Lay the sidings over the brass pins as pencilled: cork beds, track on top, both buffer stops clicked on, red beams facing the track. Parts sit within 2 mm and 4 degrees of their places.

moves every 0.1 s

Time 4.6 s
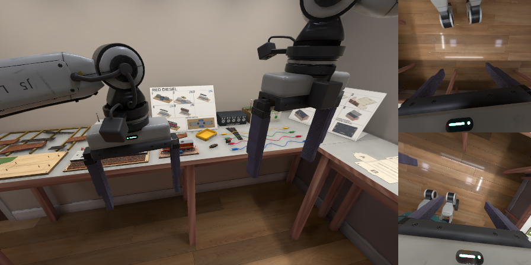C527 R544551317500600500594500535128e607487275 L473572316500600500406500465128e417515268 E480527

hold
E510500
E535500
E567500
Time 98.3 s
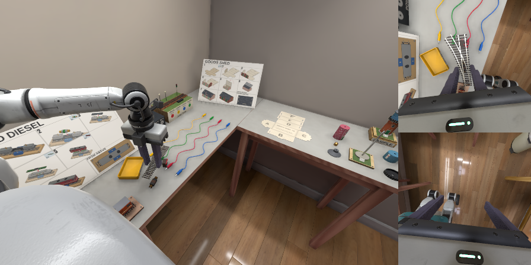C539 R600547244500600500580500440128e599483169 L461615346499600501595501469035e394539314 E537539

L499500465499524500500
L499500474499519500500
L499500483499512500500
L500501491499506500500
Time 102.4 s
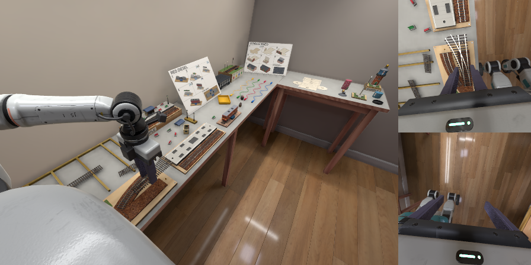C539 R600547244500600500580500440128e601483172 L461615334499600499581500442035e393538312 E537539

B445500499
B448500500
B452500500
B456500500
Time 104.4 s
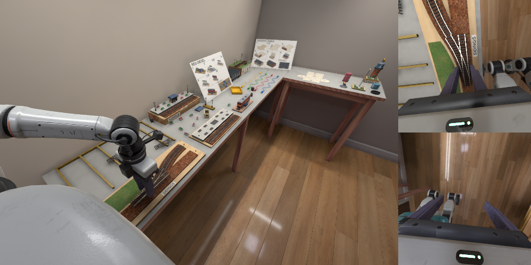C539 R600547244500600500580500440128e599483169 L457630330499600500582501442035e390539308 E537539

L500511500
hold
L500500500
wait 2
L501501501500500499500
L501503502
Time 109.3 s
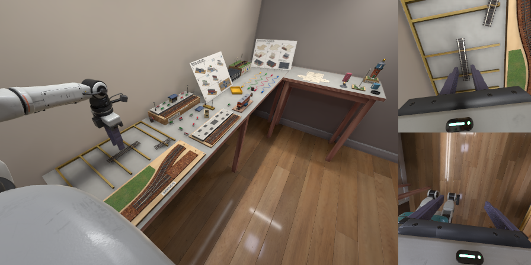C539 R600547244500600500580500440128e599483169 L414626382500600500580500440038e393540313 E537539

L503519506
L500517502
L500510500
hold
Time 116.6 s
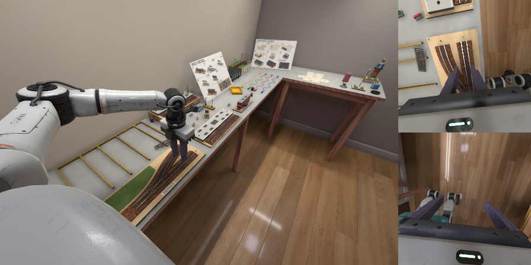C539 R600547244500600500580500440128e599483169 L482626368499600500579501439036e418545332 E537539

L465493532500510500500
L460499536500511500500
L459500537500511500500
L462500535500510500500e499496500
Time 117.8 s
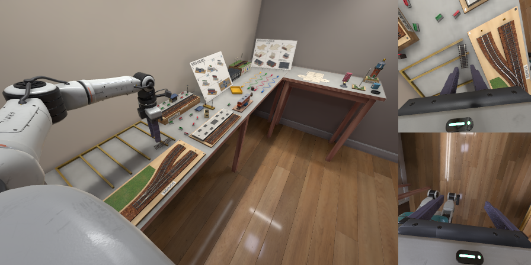C539 R600546244500600500580500440128e599483169 L453624394500600500560500420036e415543330 E537539

L505500504502500499500
L512499509505501497500
L519500512507502495500
L522503514509501494500
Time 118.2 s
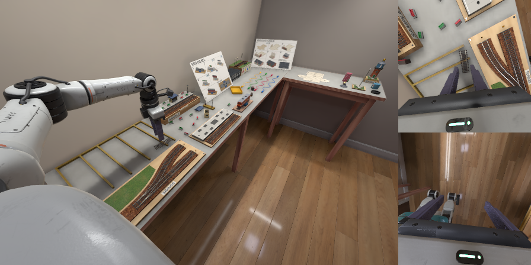C539 R600546244500600500580500440128e599483169 L458624397504600506558503419036e415543330 E537539

L518510512508501495500
L512516508505501496500
L506517504
L501515502501500499500
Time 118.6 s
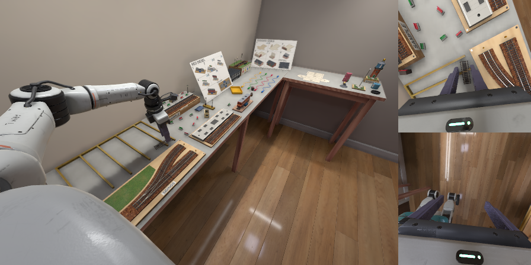C539 R600546244500600500580500440128e599483169 L463629401510599514558506419036e416546331 E537539

L500509500
hold
hold
hold
hold
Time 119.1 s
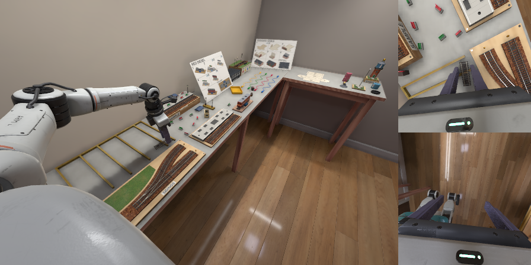C539 R600546244500600500580500440128e599483169 L463632401510598515558506419036e416546331 E537539

L500503501
L500506502501500499500
L501507501
L500505500
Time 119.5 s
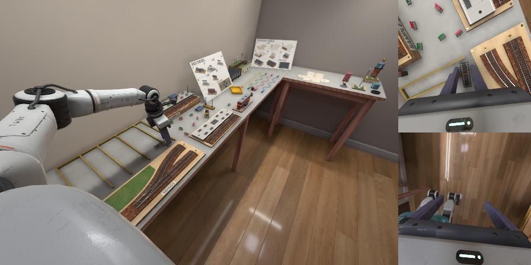C539 R600546244500600500580500440128e599483169 L464634402511598516558506419036e416547331 E537539

hold
L500501500
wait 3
L500500500500500500486
hold
hold
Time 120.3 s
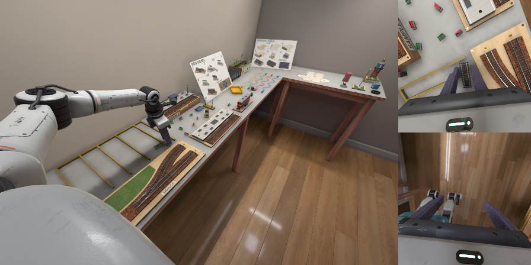C539 R600546244500600500580500440128e599483169 L463634402511598516558506419036e416547331 E537539

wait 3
L500500500500500500492
hold
hold
L500492500
L500482500
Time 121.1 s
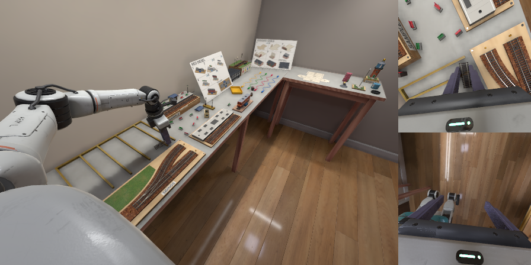C539 R600546244500600500580500440128e599483169 L463633402511598516558506419028e416547330 E537539

L500468499
L501460495499499501500
L500463482498497501500
L500473468497495502500
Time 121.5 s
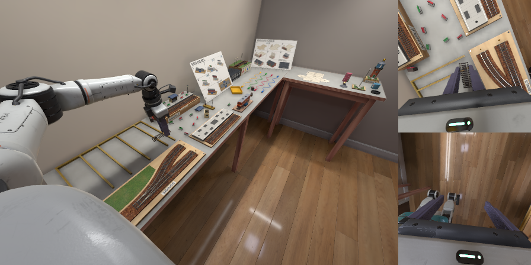C539 R600546244500600500580500440128e599483169 L464618398510598515560506420028e412542328 E537539

L500486454496494502500
L501496444495492503500
L501501440495491503500
L501502439494491502500
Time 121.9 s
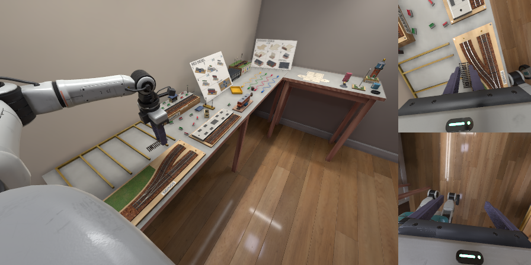C539 R600546244500600500580500440128e599483169 L464614376505599511568505427028e402540322 E537539

L501501438494492502500
L501501439494492502500
L501501442494492502500
L501501447494492502500
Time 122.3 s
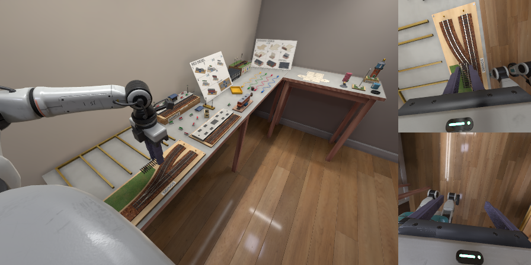C539 R600546244500600500580500440128e599483169 L465614350501600504577502436028e396540316 E537539

L501501460495494501500
L501501474497496500500
L500501486498498500500
hold
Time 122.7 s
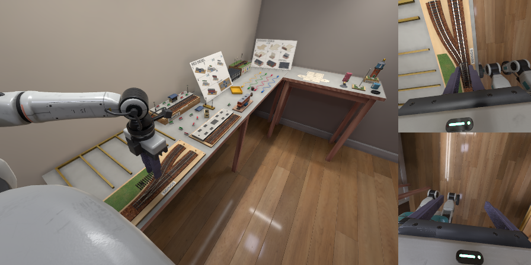C539 R600546244500600500580500440128e599483169 L465614337500600500581500441028e394539314 E537539

hold
hold
B495500500
B483500500
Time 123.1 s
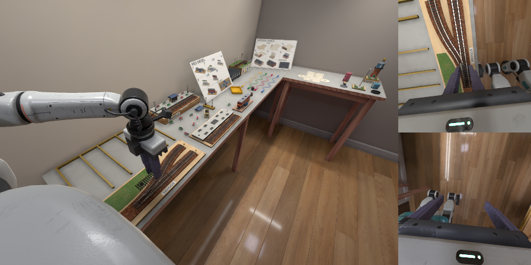C539 R600547244500600500580500440128e599483169 L465615337500600500581500441028e394539313 E537539

B468500500
B456500500
B450500500
B451500500
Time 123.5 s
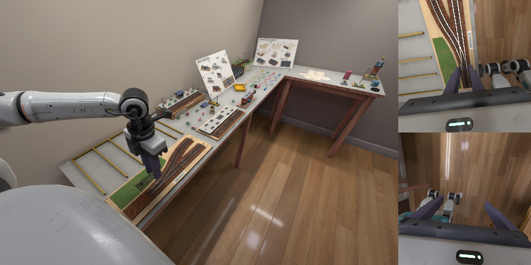C539 R600546244500600500580500440128e599483169 L465614337500600500581500441028e394539314 E537539

B460500500
B475500500
hold
hold
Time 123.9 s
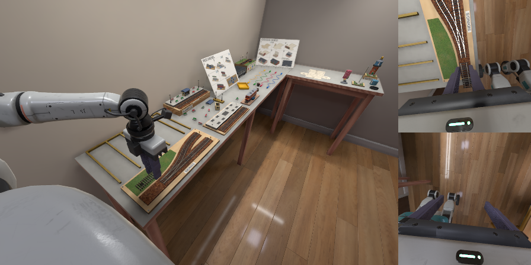C538 R600546244501600501580500440128e599483170 L465614338500600500581500441028e394539314 E537539

hold
hold
hold
hold
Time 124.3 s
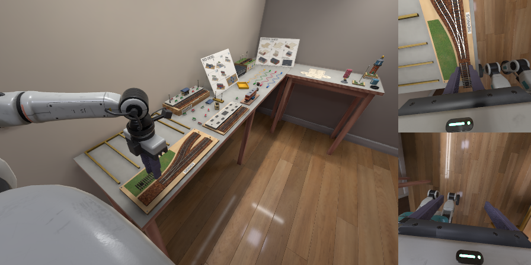C539 R600546244500600500580500440128e599483169 L465614337500600500581500441028e394539314 E537539

hold
hold
L499508499
L499518498
L498528498501501500500
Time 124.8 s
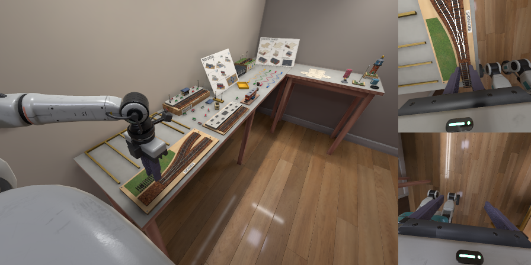C539 R600546244500600500580500440128e599483169 L464618337500600500581500441028e394540314 E537539

L498534498
L499529498
L500520499
L500510500
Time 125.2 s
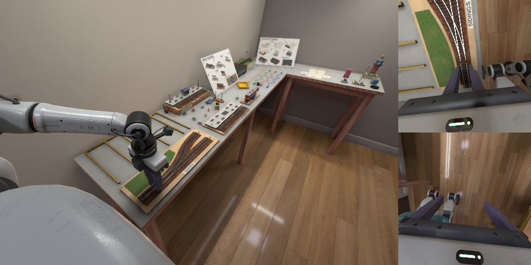C539 R600546244500600500580500440128e599483169 L464630336500600500580501440028e395541315 E537539

hold
hold
hold
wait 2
L500501501
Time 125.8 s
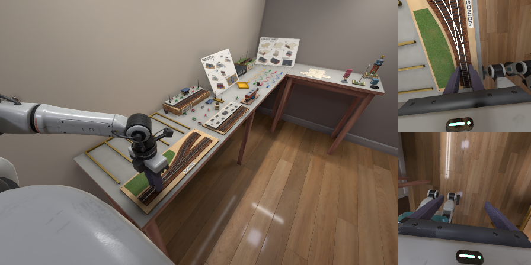C539 R600546244500600500580500440128e599483169 L464631336500600501580501440028e395541315 E537539

L500502501
L500503500
L500504500
L500505500
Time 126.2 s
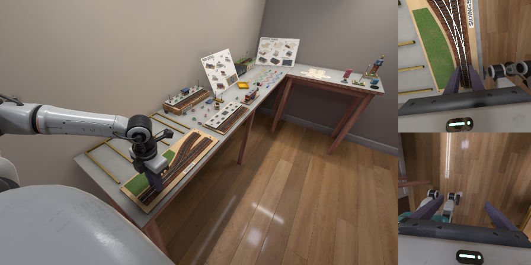C539 R600546244500600500580500440128e599483169 L464633337500600501580501440028e396542315 E537539

L500504500
L500502500
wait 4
L500500500500500500510
L500500500500500500509
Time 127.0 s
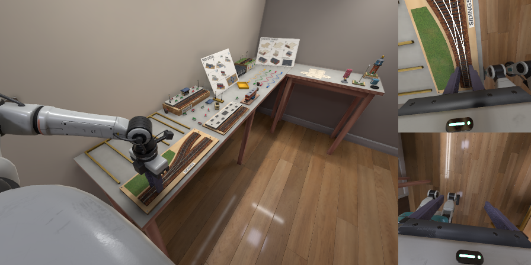C539 R600546244500600500580500440128e599483169 L464634337500600501580501440028e396542316 E537539

hold
hold
hold
hold
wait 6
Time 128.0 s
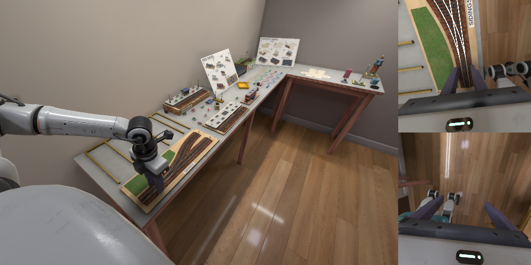C539 R600546244500600500580500440128e599483169 L464634337500600501580501440037e396542316 E537539

L500492500
L501481500
L501468501500499500500
L501460505500495500500
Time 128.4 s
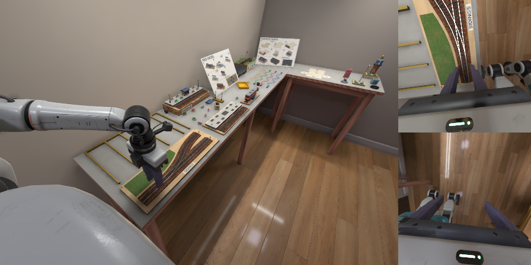C539 R600546244500600500580500440128e599483169 L464623337500600501581501441037e395540314 E537539

L504466513500485500500
L507478521500474500500
L510490528499466500500
L511497533499462500500
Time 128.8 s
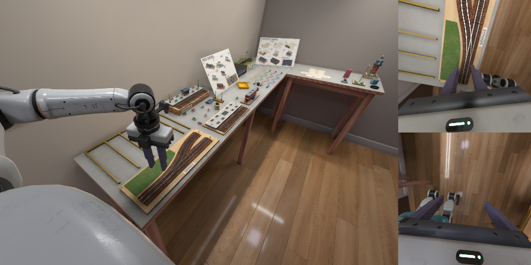C539 R600546244500600500580500440128e599483169 L467615347500600500598500479037e397540317 E537539

L511500534500460500500
L511501534501459500500e519501517
L511500534501459500500
L511499534501460500500
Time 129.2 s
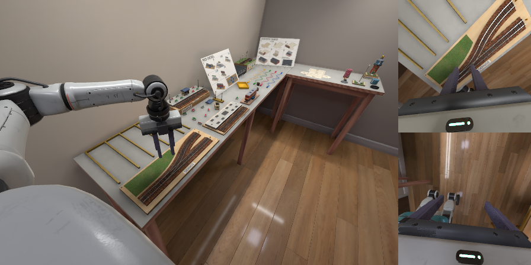C539 R600546244500600500580500440128e599483169 L472615362500600500592500540037e406541325 E537539

L510500534500460500500
L510500534501460500500
L511500534501460500500
L511500534501460500500
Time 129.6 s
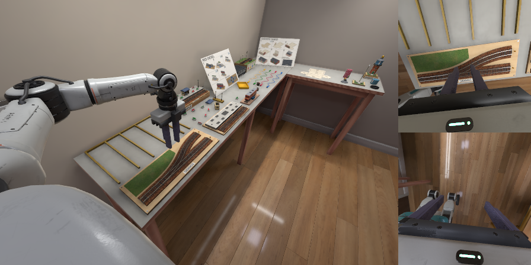C539 R600546244500600500580500440128e599483169 L477615377500600499552501585037e416543331 E537539

L511500532501461500500
L510500529501465500500
L507500523501474500500
L504500515501483500500
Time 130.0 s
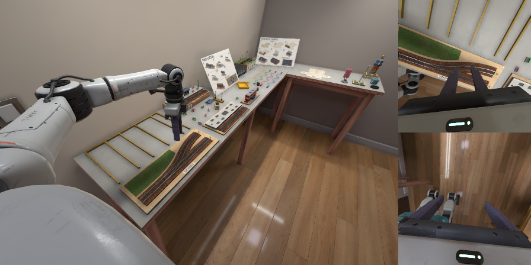C539 R600546244500600500580500440128e599483169 L480615388500600499508501600037e426545335 E537539

L502500507501491500500
hold
hold
hold
hold
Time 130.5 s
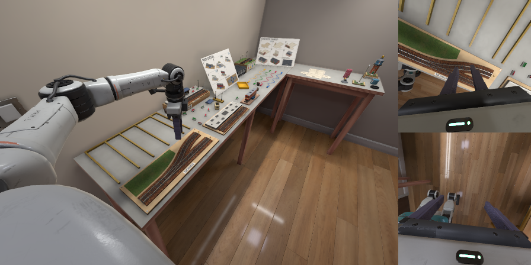C539 R600546244500600500580500440128e599483169 L481615389500600500503500600037e428545336 E537539

B503500500
B507500500
B512500500
B517500500
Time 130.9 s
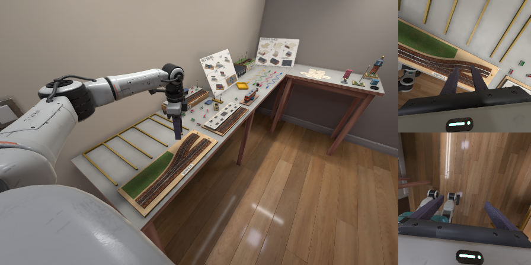C539 R600546244500600500580500440128e598483168 L481615389500600500503500600037e427545335 E537539

B523500500
B527500500
B532500500
B536500500
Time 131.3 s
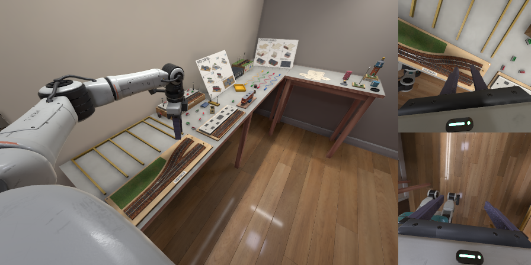C539 R600546244500600500580500440128e598483168 L481615389500600500503500600037e427545334 E537539

L500500501 B540500500
B544500499
B548500499
B552500500
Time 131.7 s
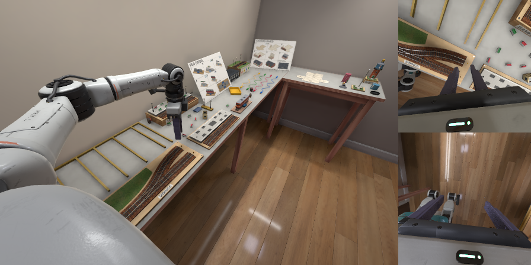C539 R600546244500600500580500440128e597483167 L481615390500600500503500600037e426545334 E537539

B556500500
B559500500
B562500500
B564500500
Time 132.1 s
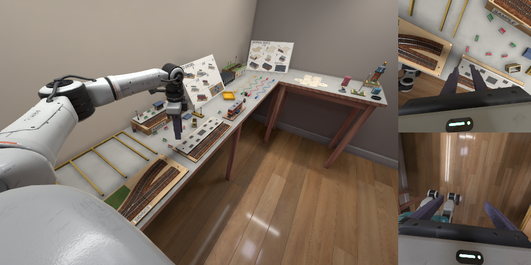C539 R600546244500600500580500440128e597483166 L481615390500600500503500600037e426545333 E537539

B566500499
B568500499
B571500500
B572500500
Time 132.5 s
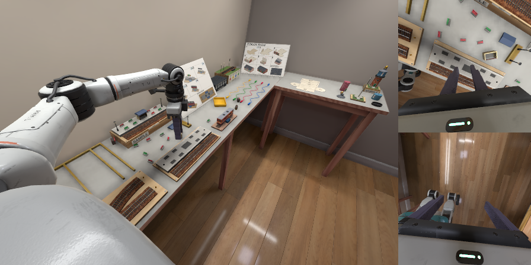C539 R600546244500600500580500440128e597483166 L481615390500600500503500600037e426545333 E537539

B573500500
B573500499
B574500499
B574500500
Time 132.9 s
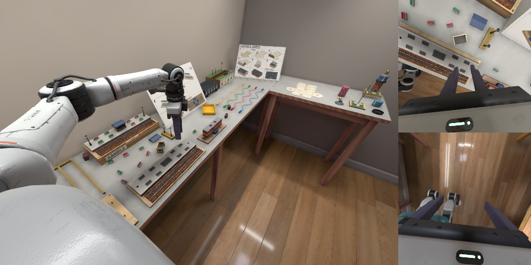C539 R600546244500600500580500440128e596483166 L481615390500600500503500600037e425545333 E537539

B574500500
B573500500
B572500500
B571500500
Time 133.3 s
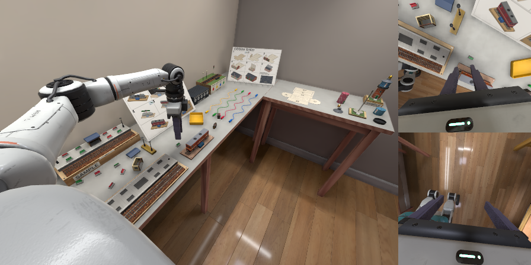C539 R600546244500600500580500440128e597483166 L481615390500600500503500600037e426545333 E537539

B569500499
B567500499
B565500500
B562500500
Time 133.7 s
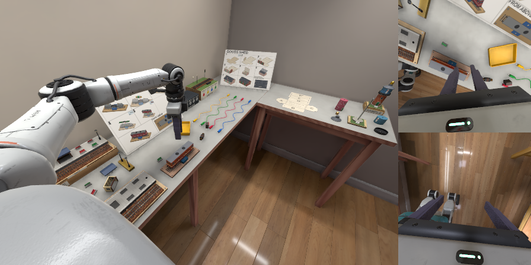C539 R600546244500600500580500440128e597483166 L481615390500600500503500600037e426545333 E537539

B559500500
B556500499
B553500499
B550500500
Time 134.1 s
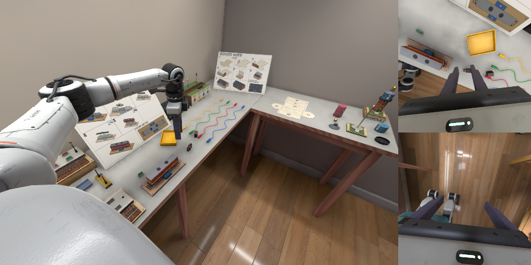C539 R600546244500600500580500440128e597483167 L481615389500600500503500600037e426545334 E537539

B546500500
B541500500
B537500500
B532500500
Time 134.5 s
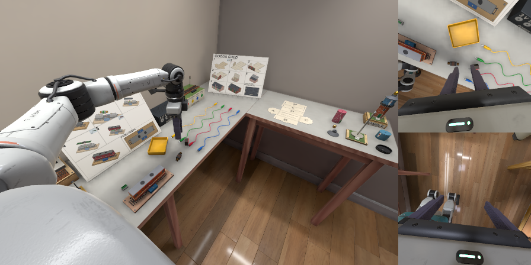C539 R600546244500600500580500440128e598483168 L481615390500600500503500600037e427545334 E537539

B528500500
B523500500
B518500500
B513500500
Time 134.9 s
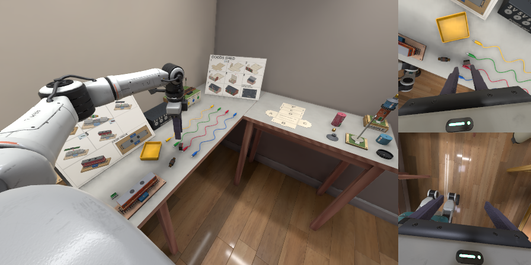C539 R600546244500600500580500440128e598483168 L481615389500600500503500600037e427545335 E537539

B509500500
hold
hold
hold
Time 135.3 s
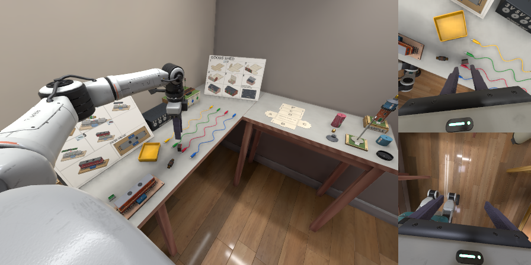C539 R600546244500600500580500440128e599483169 L481615390500600500503500600037e428545336 E537539

hold
hold
L497507501
L493515501
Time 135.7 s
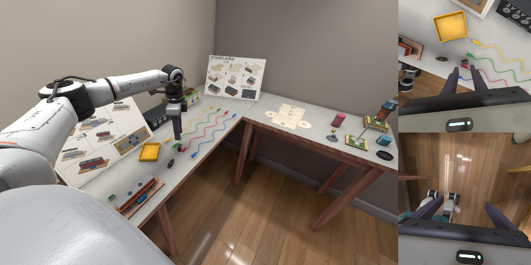C539 R600546244500600500580500440128e599483169 L480617390500600500503500600037e428545336 E537539

L492525502
L494531502
L497528501
L499519500500499500500
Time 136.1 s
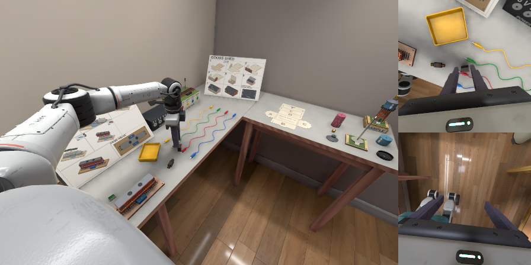C539 R600546244500600500580500440128e599483169 L477628390500600500503500600037e427549335 E537539

L500509500
L500502500500500500500
hold
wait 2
L500505500
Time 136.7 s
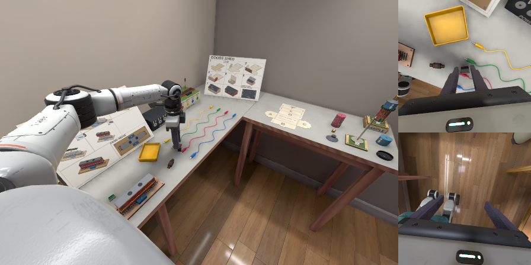C539 R600546244500600500580500440128e599483169 L477630390500600500503500600037e428550335 E537539

L500510500
L500511500
L501508500
L501504500
